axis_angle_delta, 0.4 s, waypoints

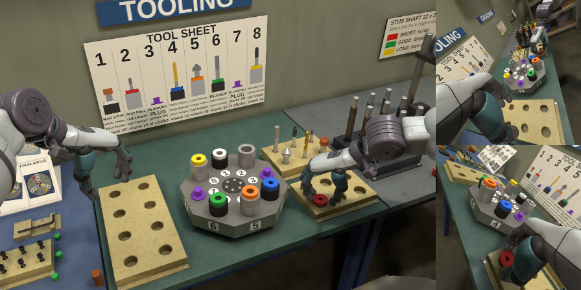R 665 -209 55, 0 -1 -100, 83 56 -1, 40, tips 22 28 154, 34 88 155, 9 89 155. L 727 332 247, 0 1 -100, -53 85 0, 56, tips 21 -20 153, 34 -96 155, 9 -96 155. Base. Camera 64 318 766, 77 -29 -57, -37 -93 -4

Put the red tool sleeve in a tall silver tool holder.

right position: 0.0 0.0 -0.8; gripper: 2.0; thumb: 0.0 1.1 -0.2; index: -0.1 -0.8 -0.1; middle: -0.1 -0.7 -0.2
left position: 0.0 0.0 0.0; thumb: 0.0 0.0 0.0; index: 0.0 0.0 0.0; middle: 0.0 -0.1 0.0
base: 0.0 0.0 0.0
